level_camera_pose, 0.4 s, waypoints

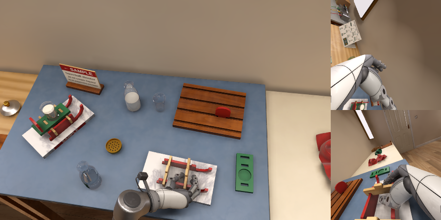R 26 943 349, 33 55 77, 91 3 -42, 23, tips 15 31 134, 26 70 136, 6 70 135, -11 45 64. L -684 342 453, 73 17 66, 67 -35 -65, 104, tips 9 10 133, 25 -112 135, 6 -113 135, -11 -113 131. Camera 996, -4 83 55, 100 5 0
R507736337533555577591503458023t500500500i500500500m500500500r500500500 L329585363573517566567465435104t500500500i500500500m500500500r500500500

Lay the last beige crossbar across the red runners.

R506734337533555577591503459032t499492500i500502500m500501500r500499510 L329586363573517566567465435104
